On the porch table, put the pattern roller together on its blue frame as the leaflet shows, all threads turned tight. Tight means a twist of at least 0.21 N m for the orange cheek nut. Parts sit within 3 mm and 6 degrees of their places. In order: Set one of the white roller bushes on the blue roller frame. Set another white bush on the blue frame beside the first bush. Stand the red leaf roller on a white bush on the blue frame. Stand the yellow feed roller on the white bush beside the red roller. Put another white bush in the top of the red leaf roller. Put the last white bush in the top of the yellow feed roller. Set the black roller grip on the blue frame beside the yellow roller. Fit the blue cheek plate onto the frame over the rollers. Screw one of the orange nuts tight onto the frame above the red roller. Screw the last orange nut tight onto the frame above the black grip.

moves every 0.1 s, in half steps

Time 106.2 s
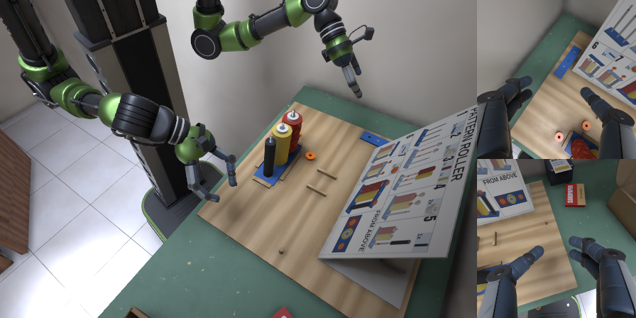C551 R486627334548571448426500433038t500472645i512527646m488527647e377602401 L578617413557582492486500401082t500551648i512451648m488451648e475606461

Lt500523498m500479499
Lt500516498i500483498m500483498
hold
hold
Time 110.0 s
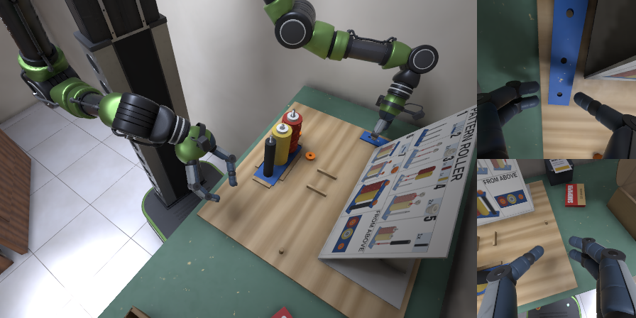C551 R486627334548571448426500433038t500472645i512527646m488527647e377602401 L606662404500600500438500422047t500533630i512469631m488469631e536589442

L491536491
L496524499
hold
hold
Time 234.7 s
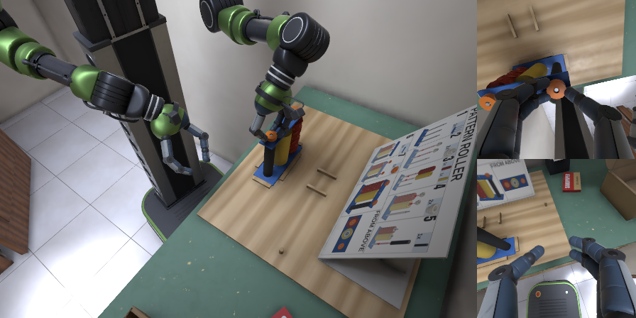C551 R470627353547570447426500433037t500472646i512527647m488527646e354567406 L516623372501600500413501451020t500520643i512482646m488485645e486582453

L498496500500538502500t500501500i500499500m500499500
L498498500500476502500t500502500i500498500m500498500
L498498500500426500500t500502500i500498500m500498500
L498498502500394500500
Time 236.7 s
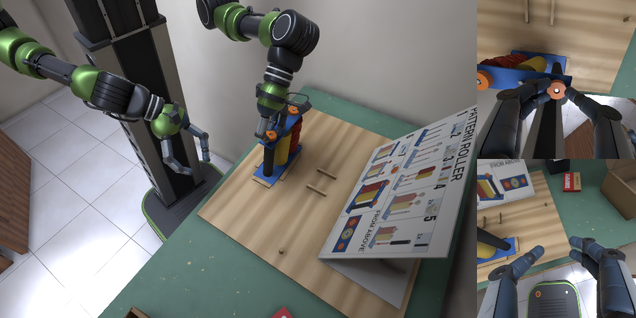C551 R470627353547570447426500433037t500472646i512527647m488527646e354567406 L516623371501600500435501424019t500521644i512484646m488485646e483582457

L498498502500614502500t500486495i500511496m500512496
L498498500500580502500t500495499i500504499m500504499
L498498500500536502500t500501500i500499500m500499500
L498498500500476502500t500502500i500498500m500498500
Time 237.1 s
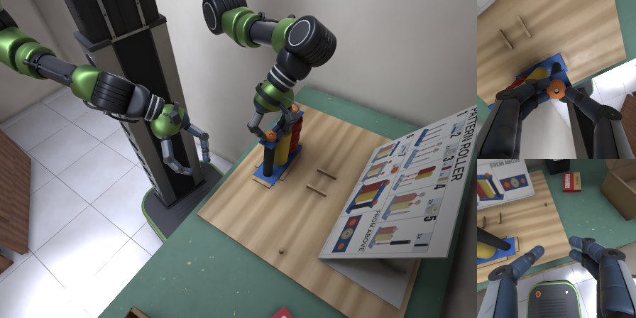C551 R470627352547570447426500433037t500472646i512527647m488527646e354567406 L516623371500600500406500467022t500521644i512482646m488483646e488582450

L498500502500424500500t500503500i500498500m500498500
L498500502500392500500
L498500502500380500500
L500498500498378500500
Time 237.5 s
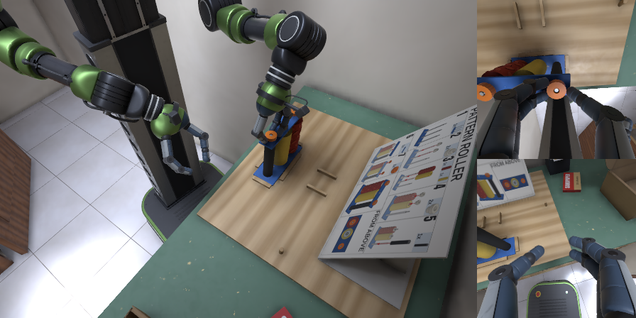C551 R470627353547570447426500433037t500472646i512527647m488527646e354567406 L516623371500600501435501424026t500524644i512480646m488481646e484582457

L500498500498376498500t500498500
L502498500498376498500t500497500
L502498500498384498500t500503501i500502500m500501500
L502498500496418499500t500496500i500505499m500505499
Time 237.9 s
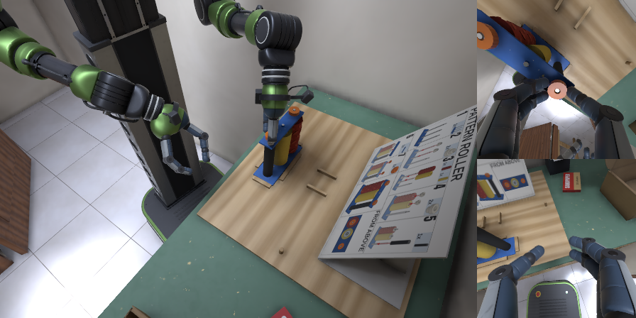C551 R469627353547570447426500433037t500472646i512527647m488527646e354567406 L516623371499600501502501400026t500524645i512480646m488481646e480582465

L500498500t500485495i500512496m500513496
Lt500474489i500520492m500520492
L500498500500506498500t500475488i500520492m500520491
L500498500500542498500t500477490m500520492
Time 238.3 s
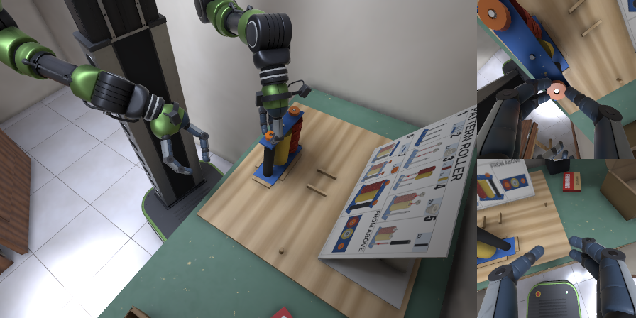C551 R470627353547570447426500433037t500472646i512527647m488527646e354567406 L516623371500600500519500402019t500521644i512484645m488484646e479582467

L498498502500580498500t500479491i500518493m500518493
L498496502500606500500t500480492i500517494
L498496502500618500500i500516494m500517493
L498498500498620502500t500481493
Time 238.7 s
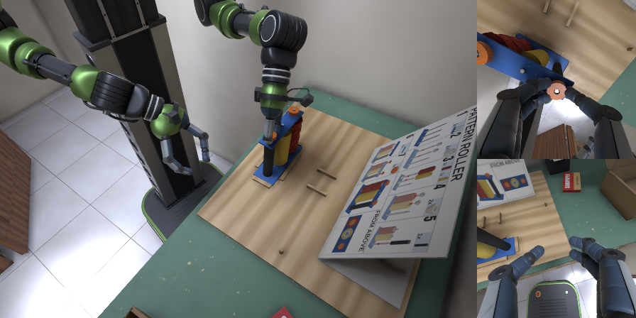C551 R470627353547570447426500433037t500472646i512527647m488527646e354567406 L516623371501600501466501406020t500521644i512484646m488485646e481582462

L498498500498622502500m500516494
L498498500498622502500t500482493i500515494
L498496502500614502500m500515494
L498496502500580502500
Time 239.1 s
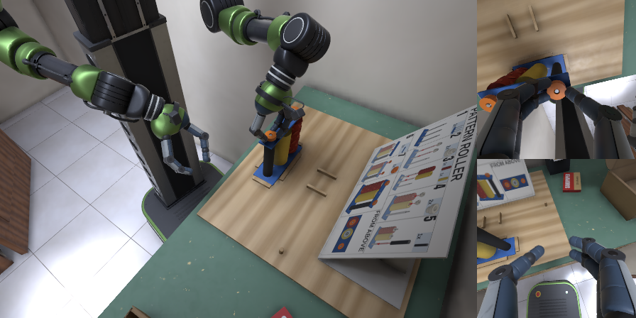C551 R470627353547570447426500433037t500472646i512527647m488527646e354567406 L516623371501600500413500452020t500521644i512484646m488485646e486582452

L498496500500542502500t500483494i500514495
hold
hold
L496498502
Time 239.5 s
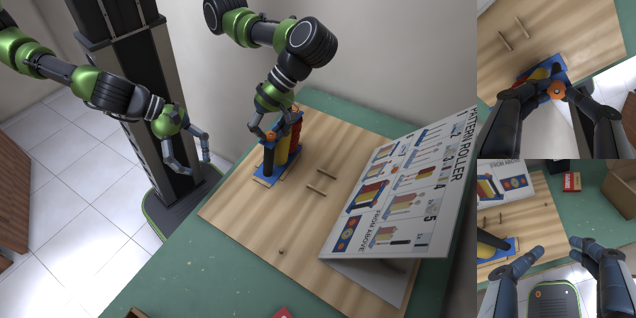C551 R470627353547570447426500433037t500472646i512527647m488527646e354567406 L516623371500600500405500469020t500521644i512484646m488484646e488582449

Lt500484494m500514495
Lt500492498i500507498m500507498
Lt500501500i500501500m500501500
L498498502500480500500t500502500i500499500m500499500
L498498502500440500500t500503500i500498500m500498500
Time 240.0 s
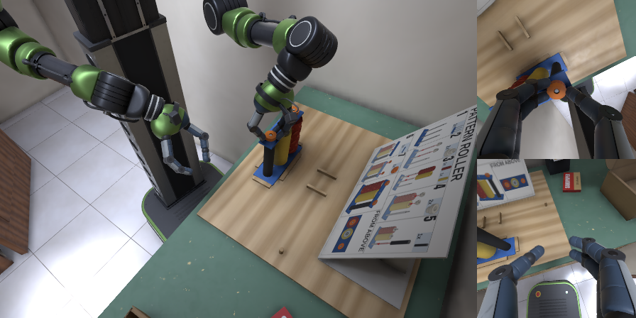C551 R470627353547570447426500433037t500472646i512527647m488527646e354567406 L516623371500600500406500466023t500523644i512482646m488483647e488582450

L498500502500404500500i500498500m500498500
L498500502500384500500
L498498502498378498500t500499499i500499499m500499499
L498498502498376498500t500498499
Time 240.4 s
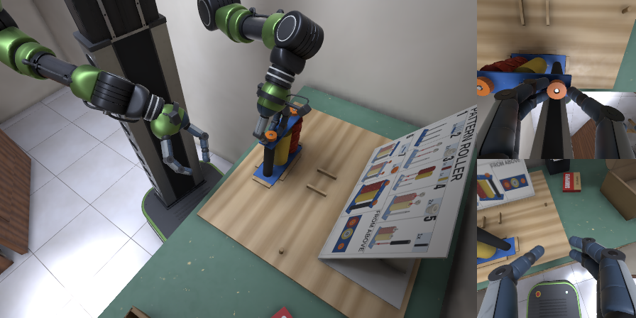C551 R470627353547570447426500433037t500472646i512527647m488527646e354567406 L516623371500600501442501418027t500524644i512480646m488481646e483582458

L500498500498376498500t500499500i500496500m500496500
L502498500498376498500t500500501
L502498500496400499500t500499501i500502500m500502500
L502498498496440499500t500487496i500512497m500513497
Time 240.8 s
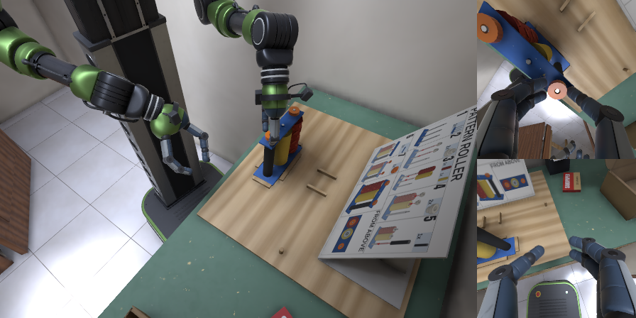C551 R469627353547570447426500433037t500472646i512527647m488527646e354567406 L516623371500600501510501400029t500524645i512478646m488478646e479582466

Lt500476490i500521493m500521493
Lt500474488i500521492m500521492
L500498502500522500500t500474488i500521492m500521491
L498498502500562500500t500476489i500520492m500520492
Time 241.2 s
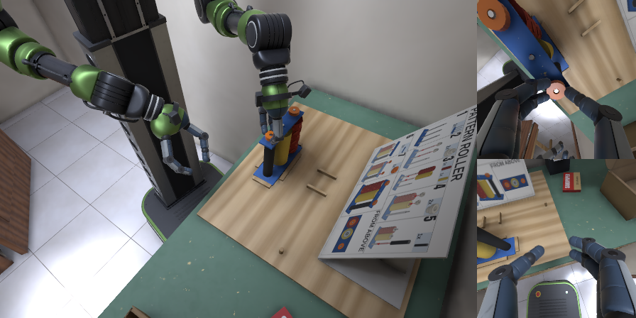C551 R470627353547570447426500433037t500472646i512527647m488527646e354567406 L516623371500600500517500402020t500520643i512483645m488484645e479582466

L498498502500596500500i500519493
L500498502498614500500t500477490i500518493m500517493
L500498502498620500500
L498498502498622500500t500478491i500517493m500516494
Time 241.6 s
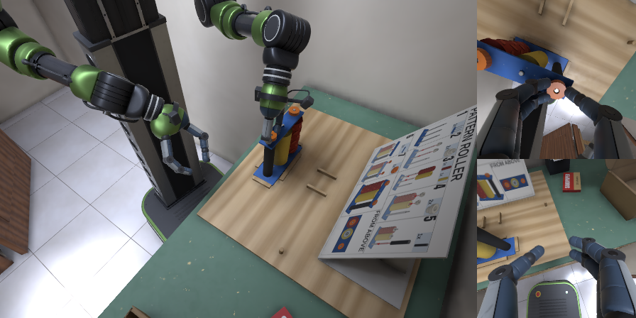C551 R470627353547570447426500433037t500472646i512527647m488527646e354567406 L516623371500600501458501409019t500521643i512483645m488484645e481582461

L498498502498624500500t500479492
L498498502500624502500
L498498502500602502500t500489496i500509497m500508497
L498498502501562504500t500500499i500501500m500499500
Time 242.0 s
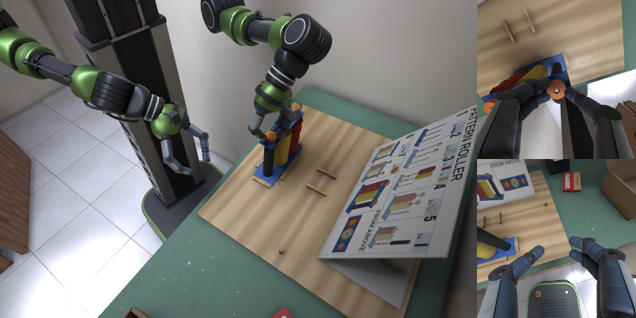C551 R470627353547570447426500433037t500472646i512527647m488527646e354567406 L516623371501600500409501458020t500521644i512483645m488484645e487582451

L498498502500506502500t500501500i500499500m500499500
L498498502500446502500t500502500i500498500m500498500
L498498502500406500500
L498498500500384500500
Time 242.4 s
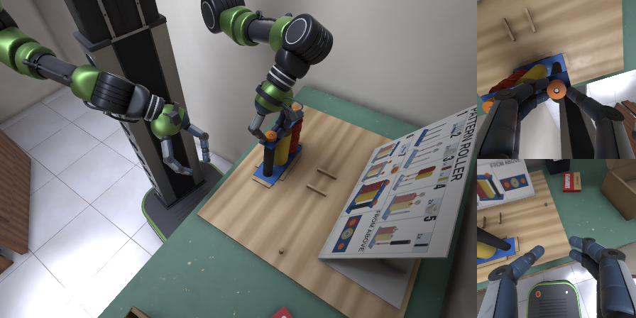C551 R470627353547570447426500433037t500472646i512527647m488527646e354567406 L516623371500600501418500443025t500523644i512481646m488482646e486582453

L498498500498380500500
L500500500498378500500
L500500502498378498500
L500498500498378498500
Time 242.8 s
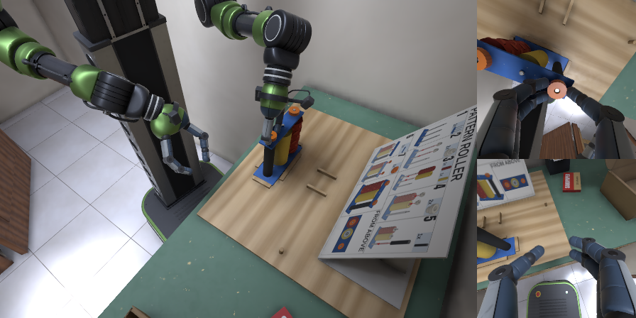C551 R470627353547570447426500433037t500472646i512527647m488527646e354567406 L516623371499600501476501403026t500524644i512480646m488481646e480582463

L502498500498400498500t500501501
L502498500498440498500t500491498i500507498m500507498
Lt500480493i500515495m500515495
Lt500473488i500521492m500521492
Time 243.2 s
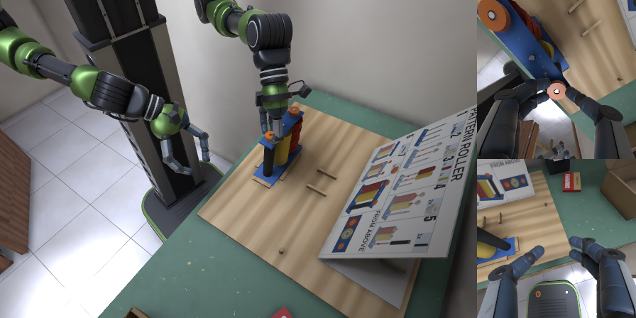C551 R469627353547570447426500433037t500472646i512527647m488527646e354567406 L516623371500600500520500402021t500521644i512483645m488483645e479582466

L498498500500522498500i500518493m500520492
L498498502500562500500i500519493m500521492
L498498502500596500500t500478491i500517494m500519493
L498498502498614500500t500484494i500512496m500514495
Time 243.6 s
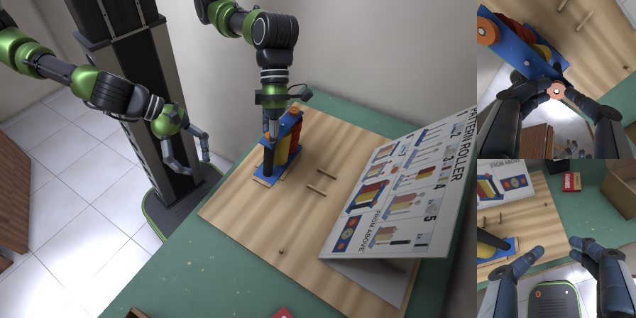C551 R470627353547570447426500433037t500472646i512527647m488527646e354567406 L516623371500600501492501400019t500521643i512484645m488484646e480582464

L498498500498620500500t500483494
L498498500498622502500t500481493i500514495m500516494
L498498500498620502500t500484494i500512496m500513495
L498498502500620502500t500487496i500510497m500511496
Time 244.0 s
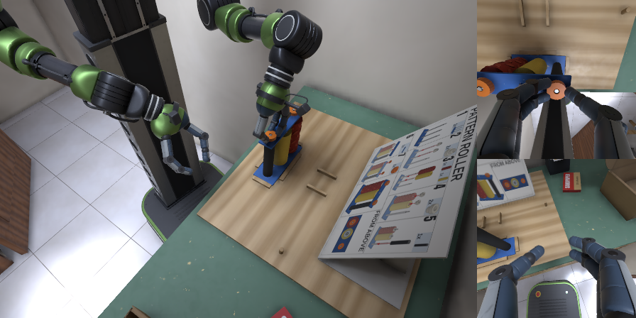C551 R470627353547570447426500433037t500472646i512527647m488527646e354567406 L516623371501600500428501430020t500521644i512484645m488484646e484582456

L498498502500600502500t500493498i500505498m500506498
L498498502500562502500t500499500i500501500m500501500
L498500502500506502500t500501500i500499500m500499500
L498500502500448500500t500502500i500498500m500498500
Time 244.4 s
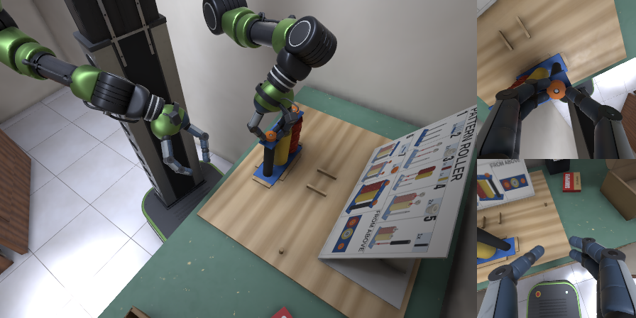C551 R470627352547570447426500433037t500472646i512527647m488527646e354567406 L516623371500600500406500466023t500522644i512482646m488482646e488582450

L498500502500406500500
L498498502500384500500
L498498500498378500500t500501499
L500498500498376500500
